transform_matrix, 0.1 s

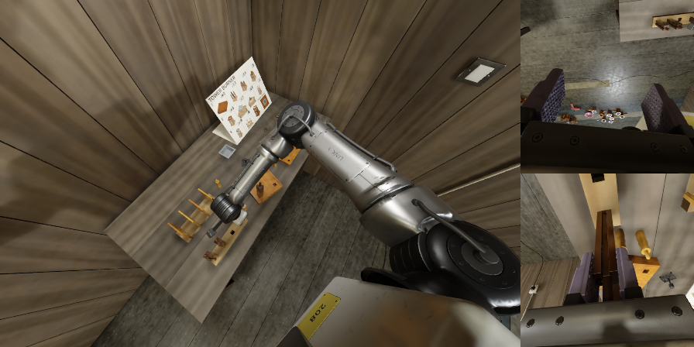R 399 -80 951, 4 -13 -99, 96 29 0, 24. L 352 380 1466, 0 0 -100, 0 -100 0, 94. Base. Head -40 63. Camera 208 -41 1653, 35 -29 -89, -65 -76 0
right matrix: -0.288 0.957 0.039 0.399 0.948 0.291 -0.132 -0.080 -0.137 -0.001 -0.991 0.951; gripper: 0.024
left matrix: 1.000 0.000 0.000 0.352 0.000 -1.000 0.000 0.380 0.000 0.000 -1.000 1.466; gripper: 0.094
base: 0.000 0.000 0.000
head: -0.701 1.098

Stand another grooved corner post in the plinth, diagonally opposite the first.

right matrix: -0.284 0.958 0.038 0.401 0.949 0.286 -0.132 -0.082 -0.137 -0.001 -0.991 0.978; gripper: 0.000
head: -0.700 1.098
